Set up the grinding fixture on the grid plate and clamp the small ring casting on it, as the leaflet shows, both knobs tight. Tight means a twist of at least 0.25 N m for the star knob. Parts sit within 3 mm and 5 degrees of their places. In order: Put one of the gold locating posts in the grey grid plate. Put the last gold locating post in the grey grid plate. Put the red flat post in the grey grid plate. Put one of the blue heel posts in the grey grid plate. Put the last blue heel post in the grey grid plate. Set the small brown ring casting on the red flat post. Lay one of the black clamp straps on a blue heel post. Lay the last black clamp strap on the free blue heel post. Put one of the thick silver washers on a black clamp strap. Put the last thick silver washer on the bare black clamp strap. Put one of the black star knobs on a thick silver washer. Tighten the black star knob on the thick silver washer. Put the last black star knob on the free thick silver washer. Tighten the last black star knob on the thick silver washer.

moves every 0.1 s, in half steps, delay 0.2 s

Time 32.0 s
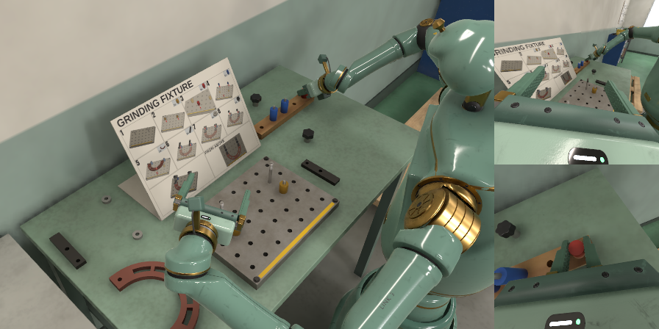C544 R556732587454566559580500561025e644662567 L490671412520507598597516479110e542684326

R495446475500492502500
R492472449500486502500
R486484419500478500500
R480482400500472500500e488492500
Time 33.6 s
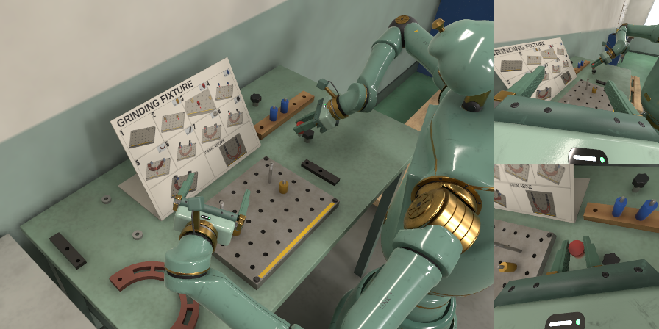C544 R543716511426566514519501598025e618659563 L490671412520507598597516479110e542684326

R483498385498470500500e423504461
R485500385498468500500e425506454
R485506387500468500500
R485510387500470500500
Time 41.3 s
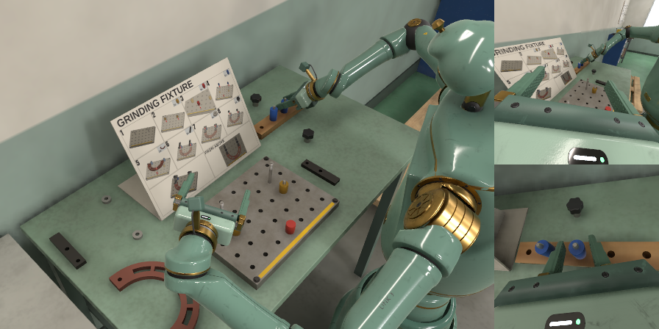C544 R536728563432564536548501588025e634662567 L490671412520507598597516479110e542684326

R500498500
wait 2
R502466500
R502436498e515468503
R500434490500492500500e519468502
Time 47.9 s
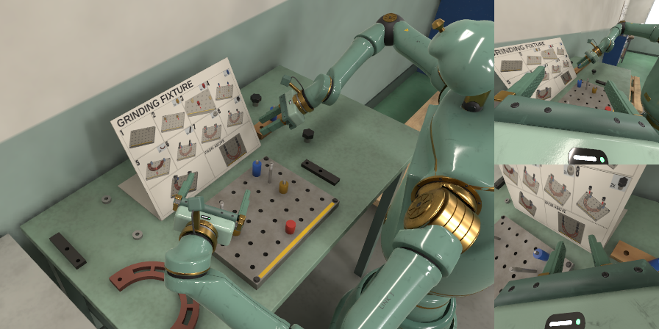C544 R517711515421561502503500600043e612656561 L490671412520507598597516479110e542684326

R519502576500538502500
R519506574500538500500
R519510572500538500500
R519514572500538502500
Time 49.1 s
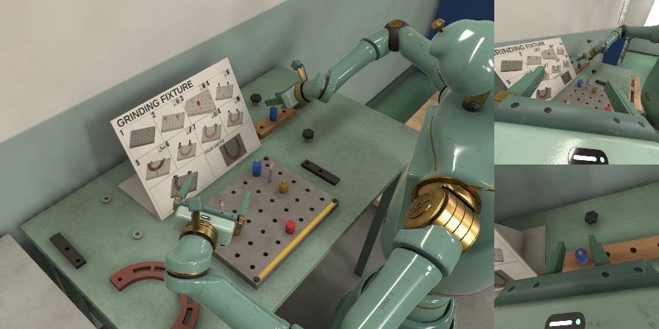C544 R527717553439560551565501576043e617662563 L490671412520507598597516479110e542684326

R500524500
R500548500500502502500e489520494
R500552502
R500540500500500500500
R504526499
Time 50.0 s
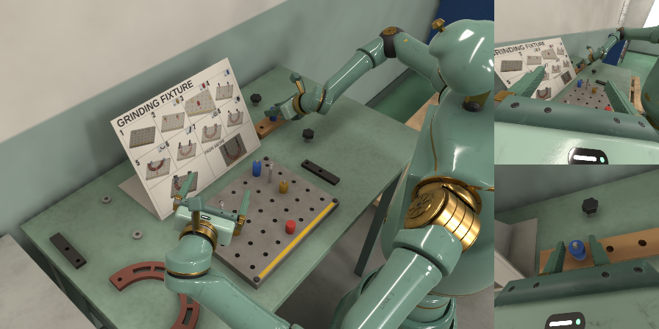C544 R526728553439560552565501576043e615667561 L490671412520507598597516479110e542684326

R500498500500500500460
R502498500500500500460
R502498500500500500475
hold
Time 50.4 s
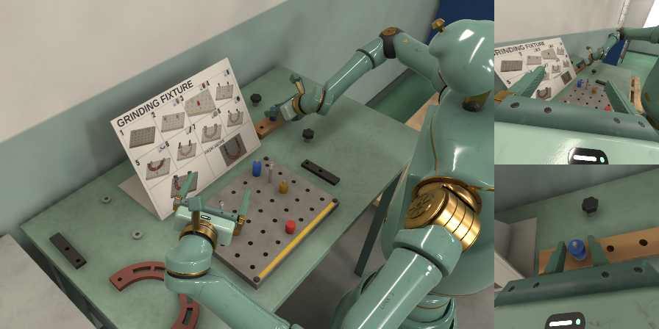C544 R526729553439560552565501576025e615667561 L490671412520507598597516479110e542684326

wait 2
R500466500
R499438496500498500500
R495444475500492500500
R488462449500484502500
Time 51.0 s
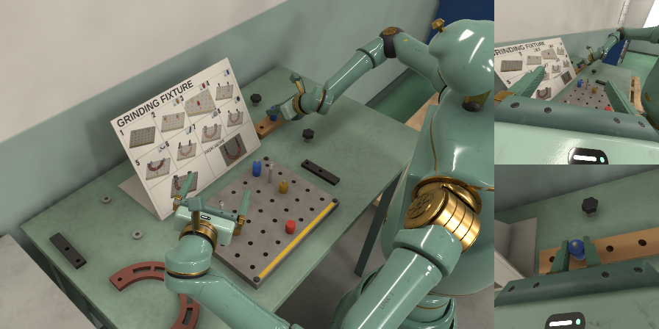C544 R526724553439560552565501576025e616664562 L490671413520507598597516479110e542684326

R480466420500476500500e478482492
R476464401500470500500e469478488
R476462393500468500500
R476464391500466500500
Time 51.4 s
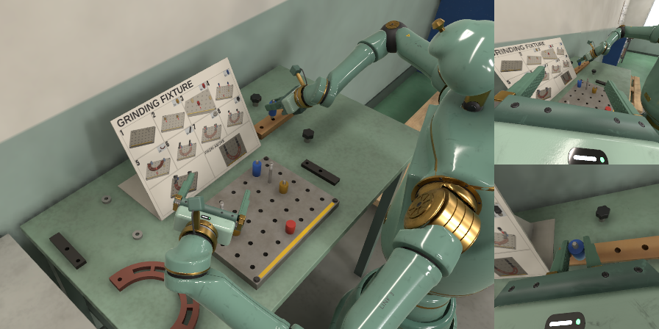C544 R523715540432560543554501584025e612660560 L490671413520507598597516479110e542684326

R473468389500464500500
R473476389500466500500
R473484387500466502500
R471490386500466502500e448494466
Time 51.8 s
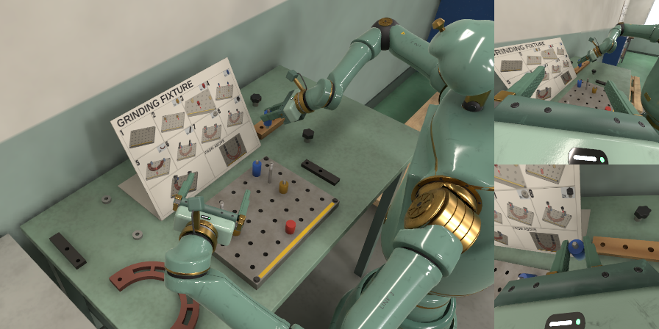C544 R518709517424560525531501595025e603657556 L490671412520507598597516479110e542684326

R463496389498466500500e447494460
R454498393498464500500e448496457
R447500399500464500500
R439504402500466500500
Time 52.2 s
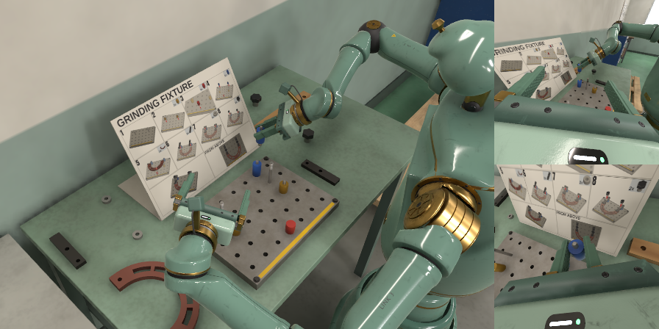C544 R510707493420560505507501600025e591657547 L490671412520507598597516479110e542684326

R436510407500466500500
R437520409500466502500
R439530410498466502500
R439536412498464500500
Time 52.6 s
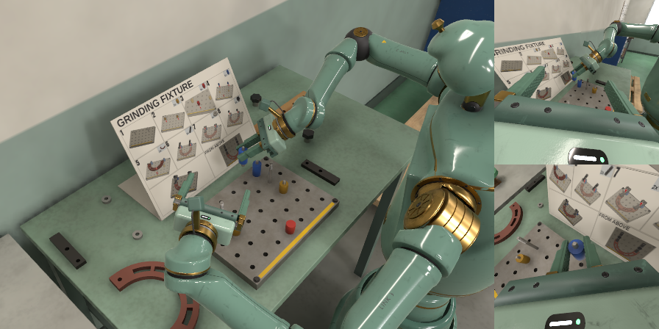C544 R497709472422560485481501598025e580658534 L490671412520507598597516479110e542684326

R442540414500464500500
R444538417500468500500
R459526437500476502500
R474512462500486502500
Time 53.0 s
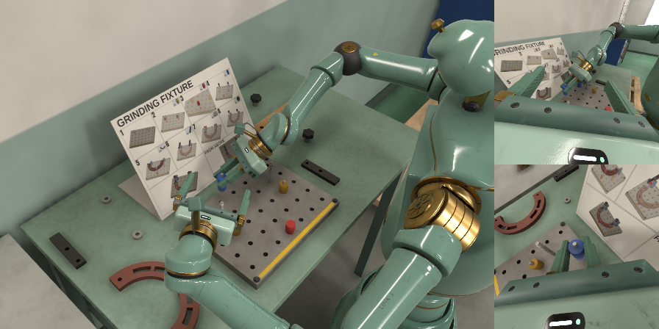C544 R484718452428560464456501590025e571660516 L490671412520507598597516479110e542684326

R487504486500494500500
R496500499500498500500
hold
hold
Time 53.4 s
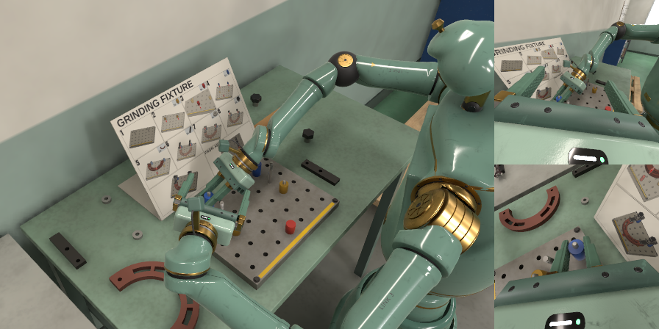C544 R479721445432560458448501585025e568658508 L490671412520507598597516479110e542684326

R500504502
R498510502498500502500
R498510500
R500506502
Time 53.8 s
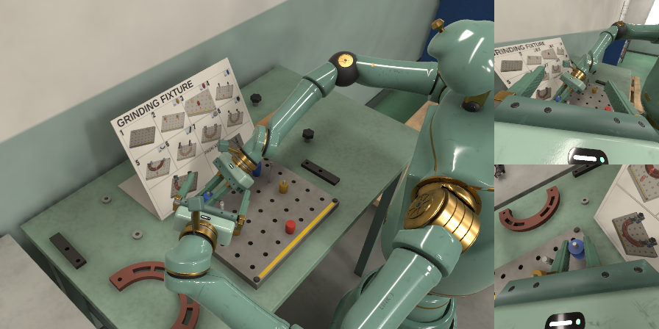C544 R479722445432559458448501585025e568660508 L490671412520507598597516479110e542684326

R502508500
R502512500
R500514500
R502516500
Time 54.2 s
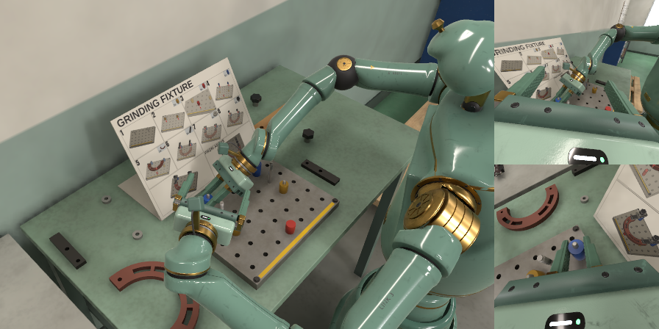C544 R479724445431559457448501585025e568662508 L490671412520507598597516479110e542684326

R502514500
R500508500
hold
hold
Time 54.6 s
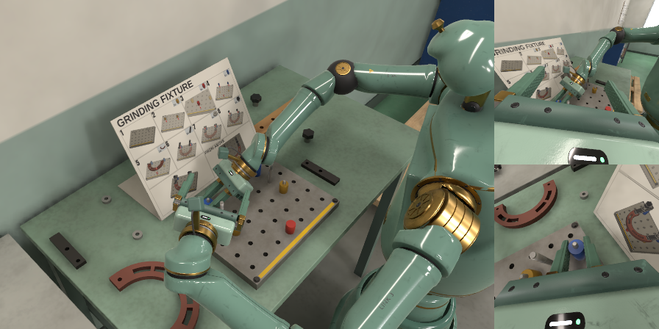C544 R478728445431559457448501585025e568665508 L490671412520507598597516479110e542684326

hold
R502502500500500500515
R502502500500500500512
hold
hold
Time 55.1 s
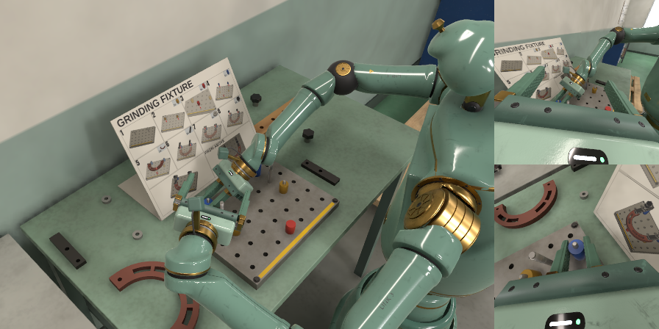C544 R479728445431559457448501585040e568665508 L490671412520507598597516479110e542684326

hold
hold
R500458502
R503420504
R516424517502504498500
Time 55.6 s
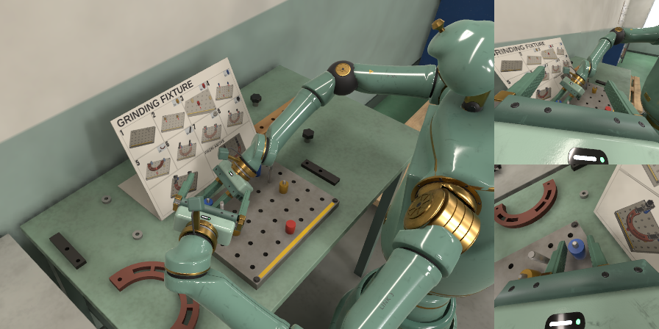C544 R478725445431559457448501585037e568662508 L490672412520507598597515479110e542684326

R531452531501510496500
R544456548501514496500
R555448562501516496500
R563448569501518496500
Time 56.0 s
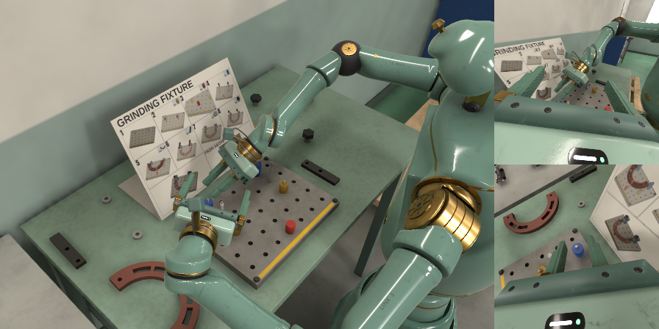C544 R484712451430560462453502589037e571652518 L490672412520507598597515479110e542684326

R567456570501520496500
R570472574501520496500
R573486577501520496500
R573498579503518493500
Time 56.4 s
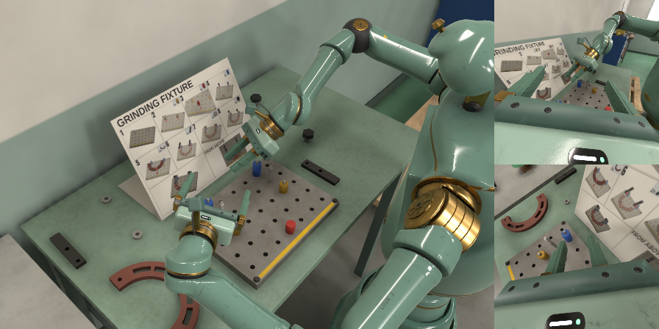C544 R498703466427563473466502594037e581644534 L490671412520507598597516479110e542684326

R574502581503518493500
R576504581501520494500
R575504579501520494500
R575506579503518493500
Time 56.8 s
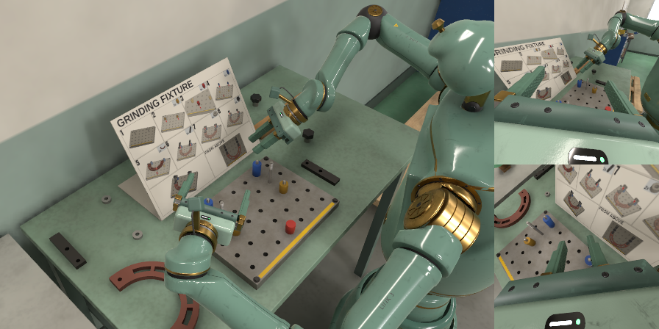C544 R514703483426566483480502598037e594642547 L490671412520507598597516479110e542684326

R573508577503518495500
R557508558501514496500
R536506538501510496500
R516502519
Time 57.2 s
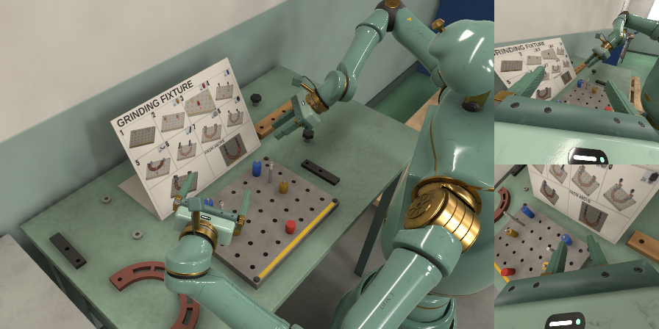C544 R529704498427568493492502600037e608642557 L490671412520507598597516479110e542684326

hold
hold
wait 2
L498496502502498502500
R502500500 L497488505505496503500
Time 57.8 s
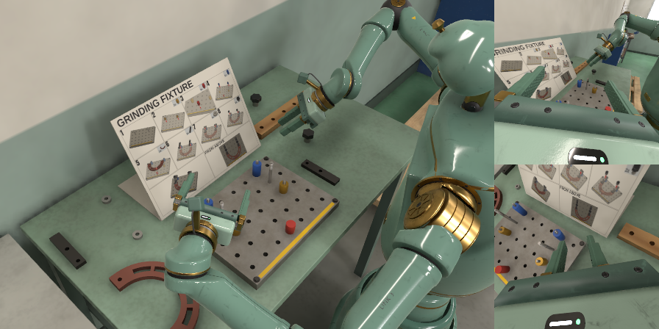C544 R530704500428569495494501600037e610642558 L490671412520507598597516479110e542684326

L493480507509492502500e502498498
L489472508513490503500e503494495
L484466509517486505500e505496495
L480460510519482504500e505498495
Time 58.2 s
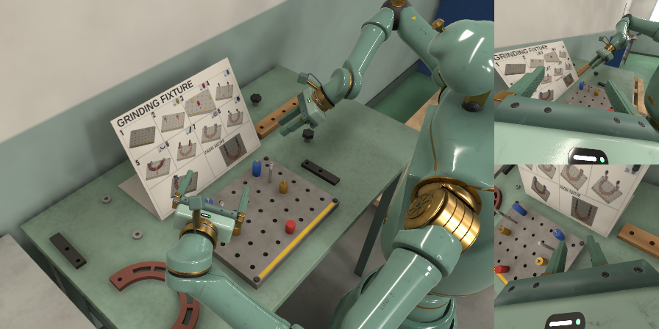C544 R531704500428569495494501600037e610642558 L489668414516503599597518484110e542684326

L475454509521478502500e507500493
L471448506525474501500e507498493
L466444503526470499500e509498492
L461442498525466495500e509498492
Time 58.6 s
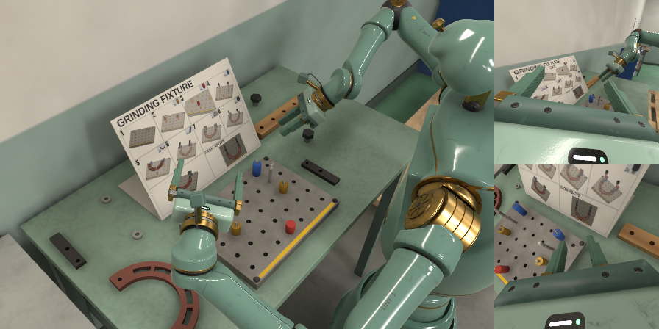C544 R531705500428569495494501600037e610642558 L484660416502489599598522501110e543683325

L458446492527464491500e508498490
L453452487526462487500e508496490
L449462480523460481500e509496492
L448474474520458478500e509496492
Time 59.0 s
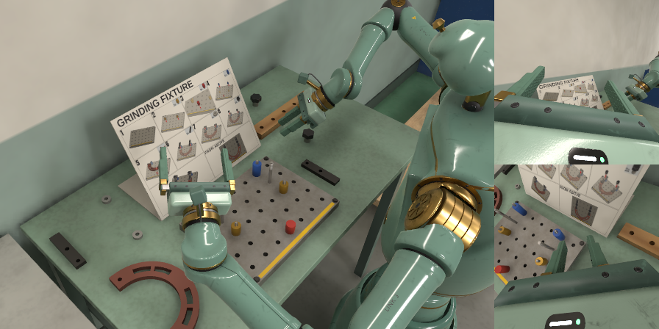C544 R531705500428569495494501600037e610642558 L475648415477471593595515529110e545682323

L449492472515458473500e509498492
L451512469509458465500
L457526468505458462500e510496490
L465544468500460459500
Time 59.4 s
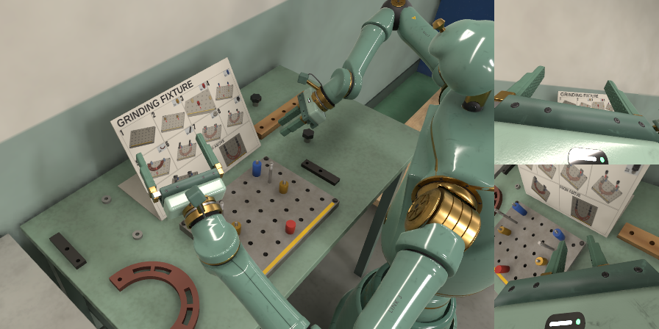C544 R531704500428569495494501600037e610642558 L464644409445468577582493556110e547681321

L476562470493464456500e507496493
L488574472487468456500e507494493
L503584473481472455500e507492493
L515586474477476458500e507490493
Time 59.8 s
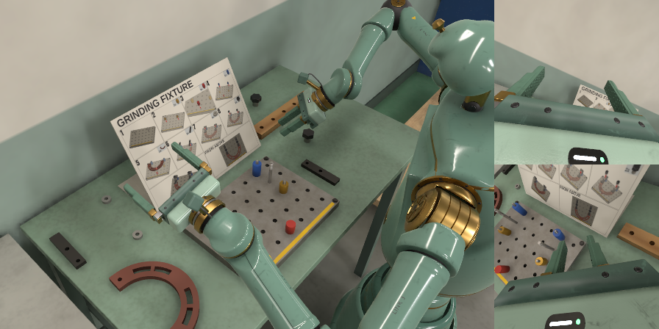C544 R531704500428569495494501600037e610642558 L457655403419490558558473577110e549680319

L527588474473478459500e507492493
L536584474471482459500e503492495
L542578475470488461500e501488496
L546570474469492466500e503492495
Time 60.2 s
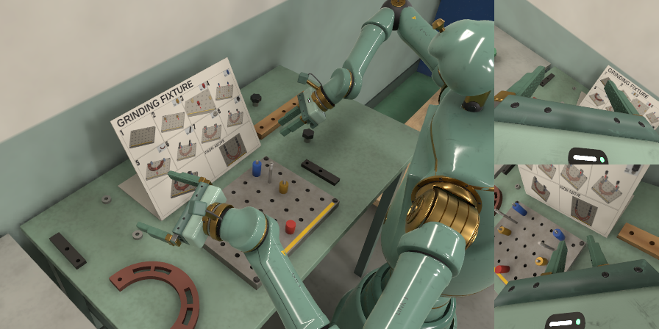C544 R531704500428569495494501600037e610642558 L461674397413525541535473590110e550679318

L548562474469494469500e503492495
L546552476472498473500e502494498
L543542479475500477500e502494498
L537534480478500482500e500494500
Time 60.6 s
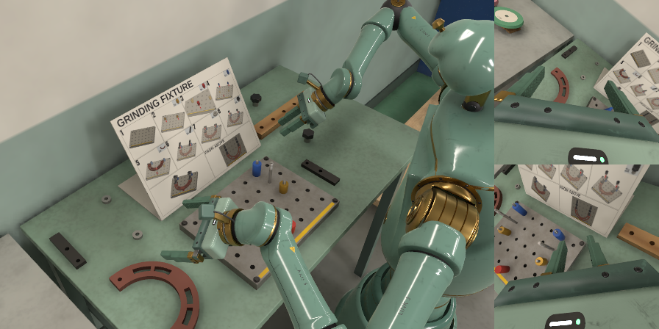C544 R531704500428569495494501600037e610642558 L471688392420553528524486596110e551678317

L529524484481500488500e500496498
L522516487486500491500e498496500
L513510491491500494500e498494500
L507504494e500498500
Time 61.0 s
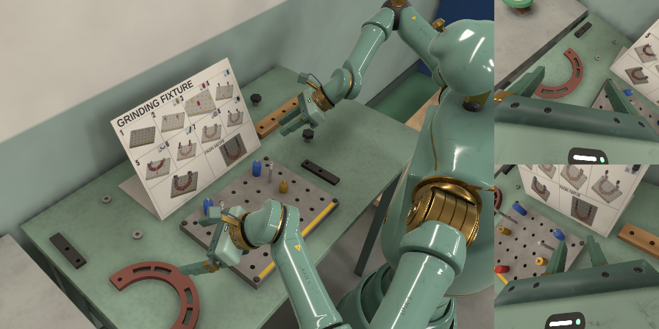C544 R531704500428569495494501600037e610642558 L478695389427566519524498597110e551677316

L504500497500500498500
hold
hold
L498500502500502498500
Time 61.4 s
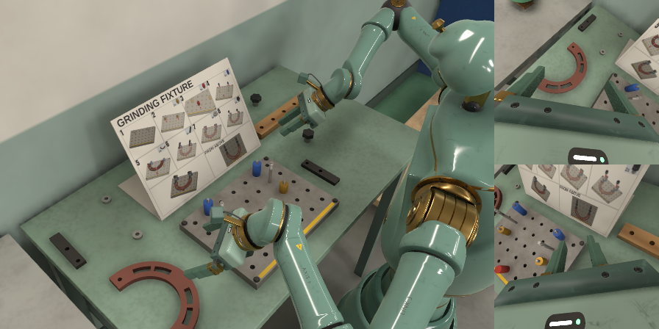C544 R531704500428569495494501600037e610642558 L480696388429568517524500597110e551676316

L486502509494506491500
L471504518491510484500
L460502524487514478500
L459506529487518474460
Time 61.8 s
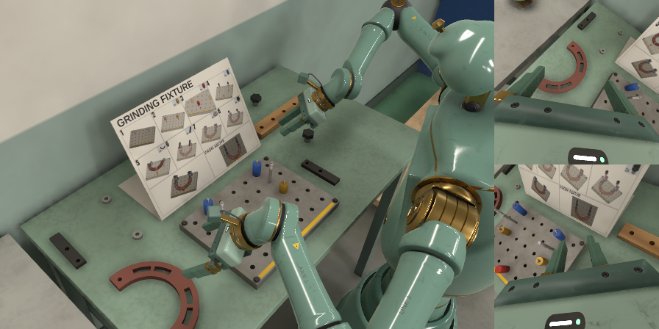C544 R531704500428569495494501600037e610642558 L477696389433572517527502596110e547678320

L466516525484520473460
L477530517484520473461
L488544511485518475500
L495552505487518474500
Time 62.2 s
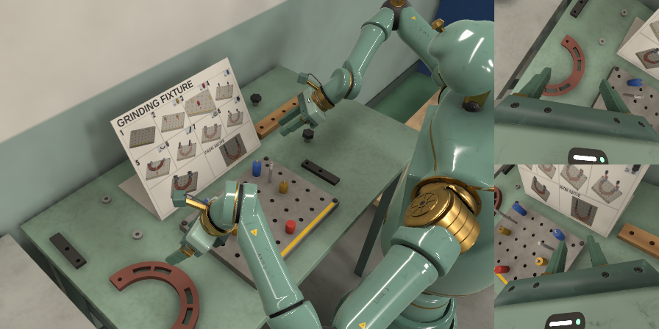C544 R530704500428569495494501600037e610642558 L469699394451585517540505591065e535683333

L496556503487518474500
L498558502485516475500
L499558504485516475500
L498558502485518475500
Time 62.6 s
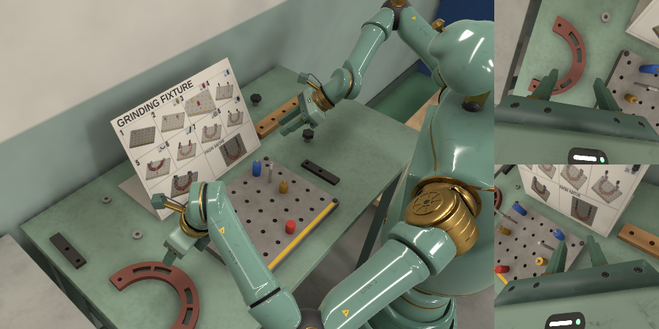C544 R531704500428569495494501600037e610642558 L468711395471595513553505584065e530685341

L498556502485518475500
L498554502485518475500
L498540502490514480500
L500524502494508489500
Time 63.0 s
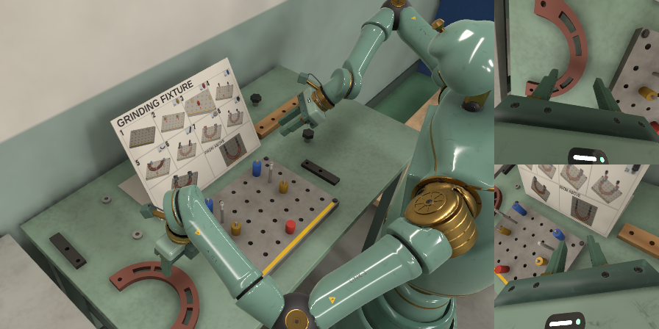C544 R531704500428569495494501600037e610642558 L467724396492600504565502576065e526687351

L500510500
L500502498498500498500
hold
hold
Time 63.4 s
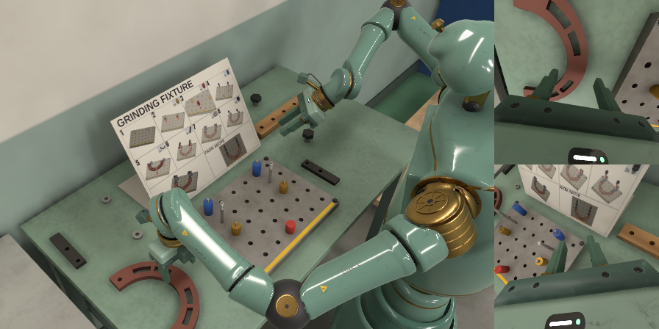C544 R531704500428569495494501600037e610642558 L467729396500600500569500572065e525687354

L500532500
L500562500
L500562500
L500542500
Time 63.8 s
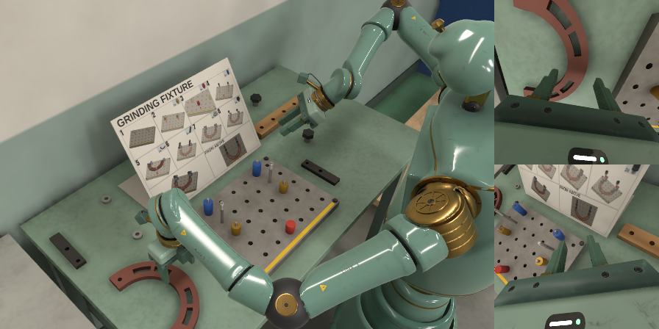C544 R531704500428569495494501600037e610642558 L467733396501600500569500572065e526690356

L502524500
L502512500
hold
hold
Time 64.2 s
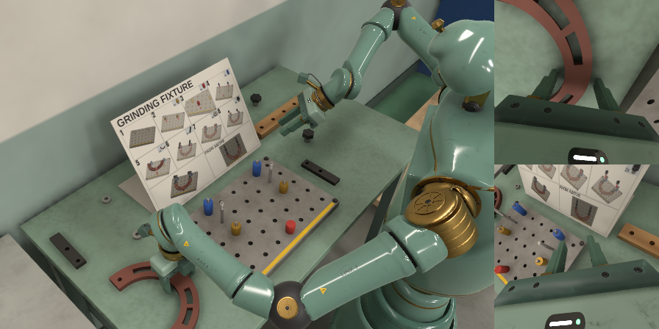C544 R531704500428569495494501600037e610642558 L467742396501600500569500572065e527693356

L500500500500500500460
L500500500500500500460
L500500500500500500460
L500500500500500500490
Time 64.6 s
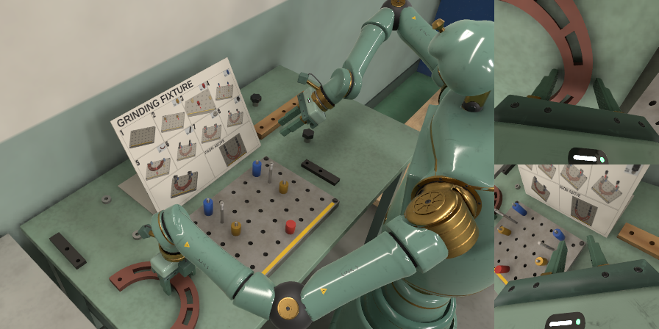C544 R531704500428569495494501600037e610642558 L467742396500600500569500573045e527693357

L500500498500500500490
L500500498500500500490
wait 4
L500494500
L500486500
L500474500e498496502
L500462500
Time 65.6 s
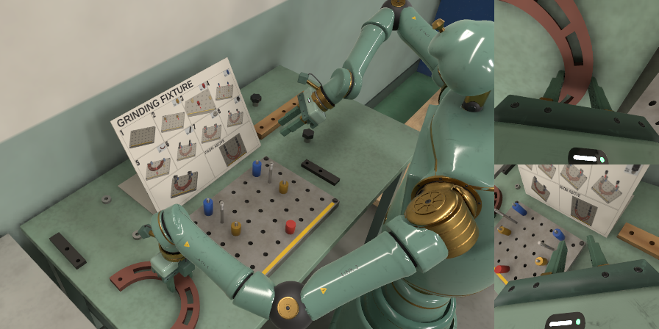C544 R530705500428569495494501600037e610642558 L467742396501600499569500573043e527693356

L508460500498506502500
L516454501499512504500
L525450503499518504500
L534444505498524502500
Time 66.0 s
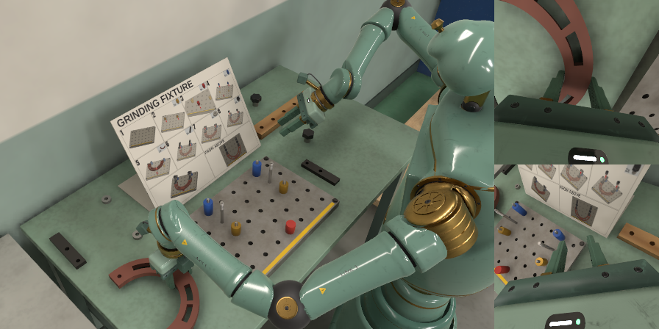C544 R530704500428569495494501600037e610642558 L468736396502600500571498571043e526691355

L542438508498532502500
L549428510499536504500
L553424510499536504500
L555426509498536502500
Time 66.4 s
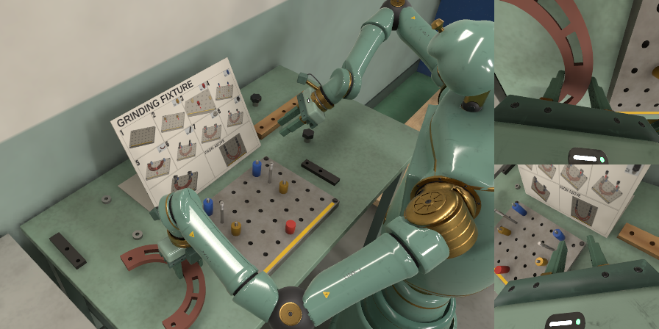C544 R530704500428569495494501600037e610642558 L476726398502600501583498555043e527686349

L555430509498538502500
L557436511498538502500
L564446512498538502500e503464475
L570458512500536502500e505470476
